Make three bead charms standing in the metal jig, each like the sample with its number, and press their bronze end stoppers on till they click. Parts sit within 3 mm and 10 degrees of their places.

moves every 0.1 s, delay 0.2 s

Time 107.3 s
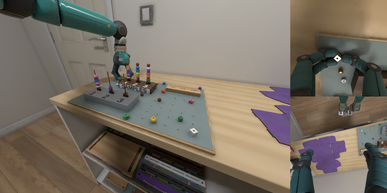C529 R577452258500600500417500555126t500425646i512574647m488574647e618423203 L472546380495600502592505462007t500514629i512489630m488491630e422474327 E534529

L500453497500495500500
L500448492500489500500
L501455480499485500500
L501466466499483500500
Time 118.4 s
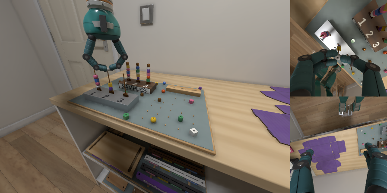C529 R577452258500600500417500555126t500425646i512574647m488574647e618423203 L474521326494600497592507538006t500512629i512490631m488490630e404454317 E534529

L500516500
L500518501
L500517501
L500512500
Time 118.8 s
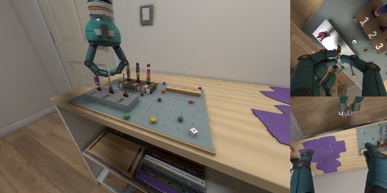C529 R577452258500600500417500555126t500425646i512574647m488574647e618423203 L474526326494600497592507538006t500512629i512490631m488490630e405457318 E534529

L500506500
hold
Lt500501500i500499500m500499500
Lt500503500i500497500m500497500
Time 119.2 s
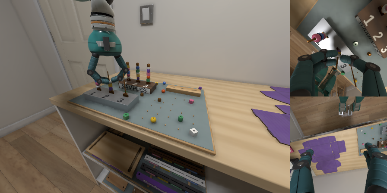C529 R577452258500600500417500555126t500425646i512574647m488574647e618423203 L474531326494600497592507538006t500512629i512490631m488490630e405459318 E534529

Lt500504500i500496500m500496500
Li500496500m500496500
Li500497500
Li500498500
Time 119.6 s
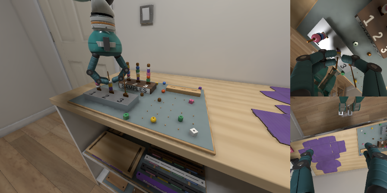C529 R577452258500600500417500555126t500425646i512574647m488574647e618423203 L474531326494600497592507538013t500516629i512486631m488486630e405459318 E534529

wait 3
L500485499500497500500
L502470497500494500500
L507465489500490500500
L514469479500485500500
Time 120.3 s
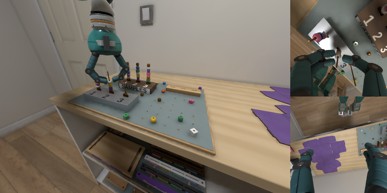C529 R577452258500600500417500555126t500425646i512574647m488574647e618423203 L474526326494600497591507541015t500516629i512485631m488485630e405456318 E534529

L522479467500481500500
L528492458499479500500e526506517
L528505458499480500500e532513519
L524517464499481500500e531519517
